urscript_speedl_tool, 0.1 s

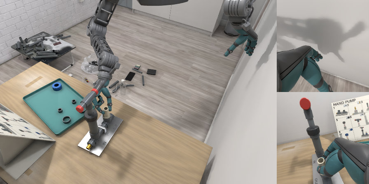R -112 658 530, 40 72 -57, -81 -1 -59, 8, tips 16 31 124, 16 62 125, 7 45 63, -10 43 56. L 449 450 694, -6 100 1, -97 -6 -23, 96, tips 15 12 123, 21 -106 124, 4 -106 125, -13 -107 122. Base. Camera 766, 3 71 70, 100 -5 0

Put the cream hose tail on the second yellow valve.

speedl(in_tool([0.000, 0.000, 0.000, 0.00, 0.00, 0.00]), a=5) # right
rq_move(255) # right
set_thumb([-0.005, -0.061, 0.016]) # right
set_index([-0.008, 0.056, 0.015]) # right
set_middle([0.000, 0.000, 0.000]) # right
set_ring([0.000, 0.000, 0.000]) # right
speedl(in_tool([0.000, 0.000, 0.000, 0.00, 0.00, 0.00]), a=5) # left
rq_move(0) # left
set_thumb([0.000, 0.000, 0.000]) # left
set_index([0.000, 0.000, 0.000]) # left
set_middle([0.000, 0.000, 0.000]) # left
set_ring([0.000, 0.000, 0.000]) # left
set_base([0.000, 0.000, 0.00])
